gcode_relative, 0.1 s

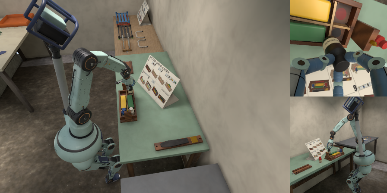R 400 195 158, 20 25 -95, 56 77 32, 24, tips 0 -17 145, 19 10 146, -19 10 146. Base. Camera 35 -799 1139, 31 61 -73, 89 -46 -1

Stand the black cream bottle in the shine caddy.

G91 G1 X-0.8 Y5.3 Z-8.0 A0.0 B-0.4 C0.4 S8.3
M100 (middle) -0.9 1.0 1.0
